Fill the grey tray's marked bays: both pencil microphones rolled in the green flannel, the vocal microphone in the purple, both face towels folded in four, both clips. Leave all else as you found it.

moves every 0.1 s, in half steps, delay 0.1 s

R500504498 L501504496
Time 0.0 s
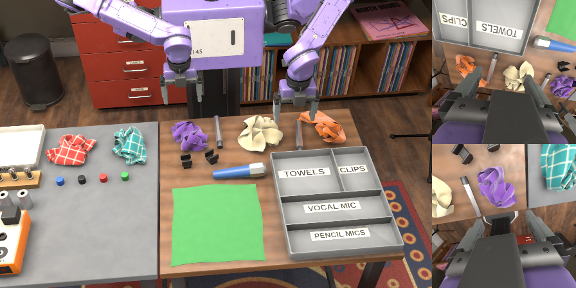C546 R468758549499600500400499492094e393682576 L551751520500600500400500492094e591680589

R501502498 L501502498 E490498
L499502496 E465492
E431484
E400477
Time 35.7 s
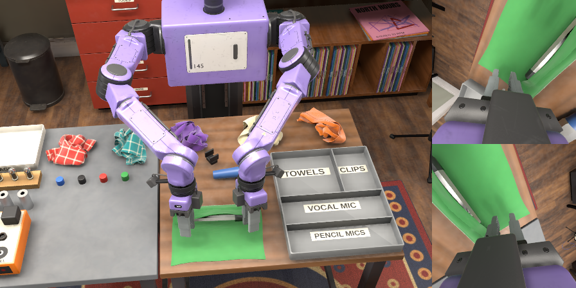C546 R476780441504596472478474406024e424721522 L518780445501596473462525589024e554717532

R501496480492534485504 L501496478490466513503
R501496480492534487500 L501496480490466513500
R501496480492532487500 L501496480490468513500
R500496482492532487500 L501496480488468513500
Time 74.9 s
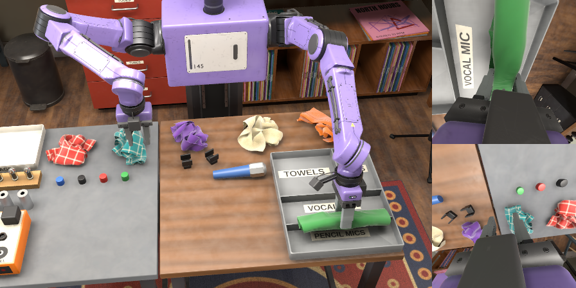C546 R439760505500600500400500491039e378696560 L579777446502597476508476403043e573706538

L503526460
L504534468
L503536478
L502534484
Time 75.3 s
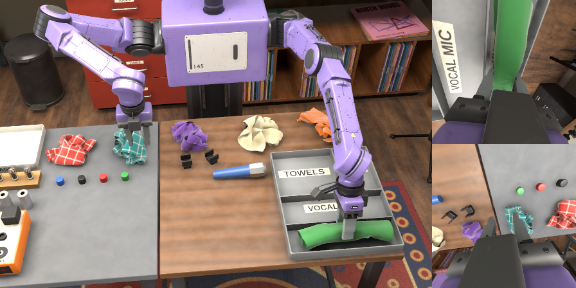C546 R439760505500600500400500491039e378696560 L580780440502597474508474404043e571715534

L500522488
hold
hold
hold
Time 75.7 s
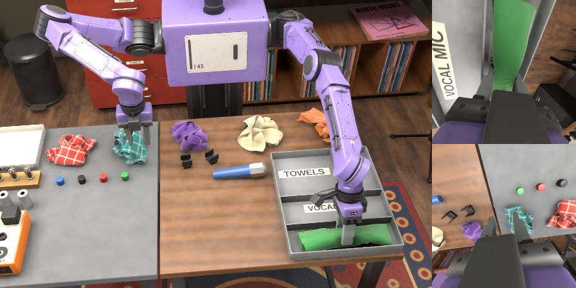C546 R439760505500600500400500491039e378696560 L580785440502596474508474404043e570718533

L501502490
hold
L497506490
L495508489
L493510489
L495510489
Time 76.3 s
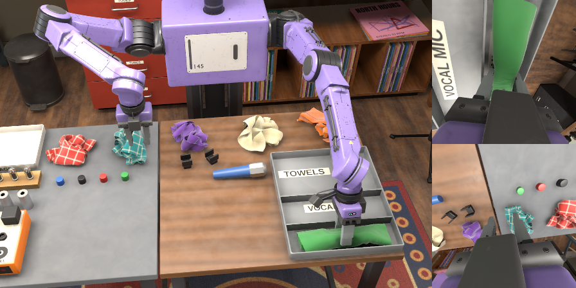C546 R439760505500600500400500491039e378696560 L579785440502596474508474404043e570719533

L497510490
hold
hold
L501508490500500500511
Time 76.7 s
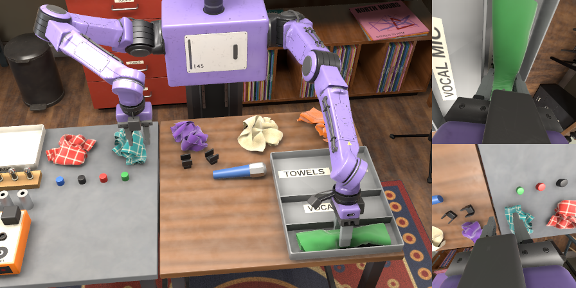C546 R439760506500600500400500491039e378696560 L579786440503596474508473404043e570719533

hold
hold
hold
hold
L501494496
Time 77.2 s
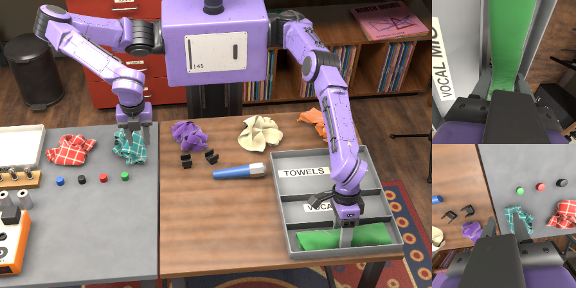C546 R439760505500600500400500491039e378696560 L578786439503596473508473404053e570719533

L500478500
L501458506
L500442512502500500500e520418529
L498440516504502501500
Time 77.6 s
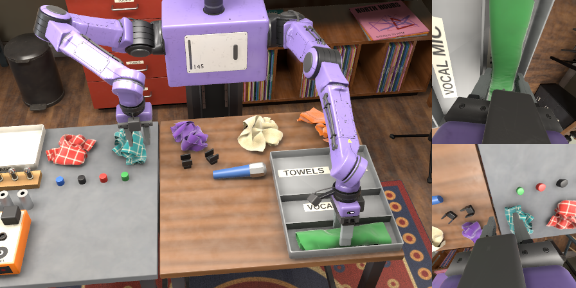C546 R439760505500600500400500491039e378697560 L578784440503596474508474404054e570715534

L496442518506504501500
L495446522508508499500
L495448525508512499500
L495458524508512499500
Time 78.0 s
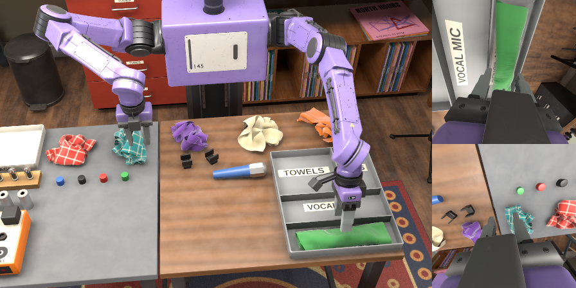C546 R439760505500600500400500491039e378696560 L578773445502597476506476403054e572706537

L496468518508510499500
hold
hold
hold
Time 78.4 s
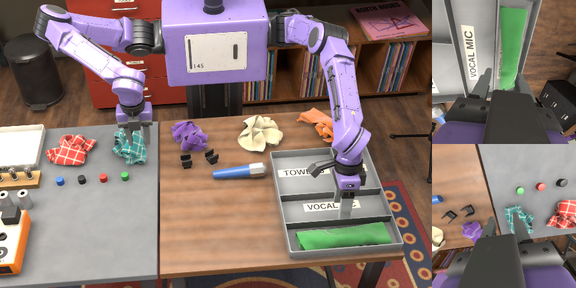C546 R439760506500600500400500491039e378696560 L577766449501598479500479402054e573701540

L501502494
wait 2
L499502496500502500500
L496502497500506498500
L493500505502510498500
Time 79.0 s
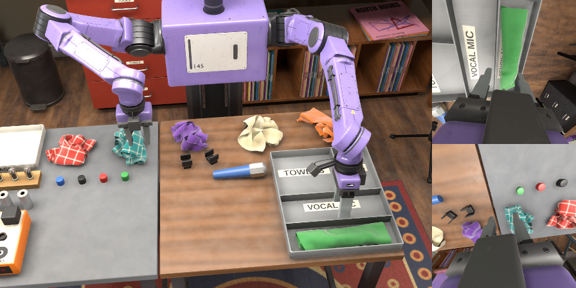C546 R439760505500600500400500491039e378696560 L577766449501598480500480402054e573701540

L488498511502514498500
L483496520502518498500
L481496524503524496497
L476494531503528496500
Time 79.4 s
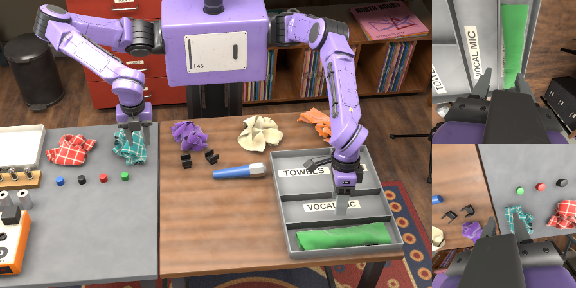C546 R439760505500600500400500491039e378696560 L575765452501598481492481402054e573698542

L471494534505532495500
L466492540505536495500
L466492544505538495497
L463492548505542495500
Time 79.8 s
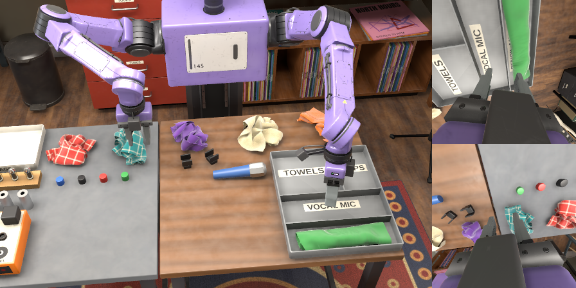C546 R439760505500600500400500491039e378696560 L570764458500598482474483405051e574691546

L461492549507544495500
L459494551507546495500e518456549
L457494553507546493497e520458549
L456494555507546493500
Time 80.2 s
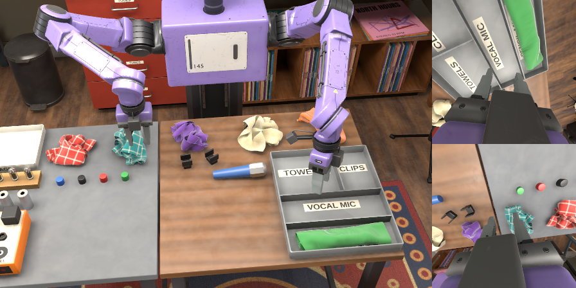C546 R439760506500600500400500491039e378696560 L565762466500599484454486413048e576685552

L454492554507548493500
L452494556507548495500
L452496554505546495496
L453498552505546495500
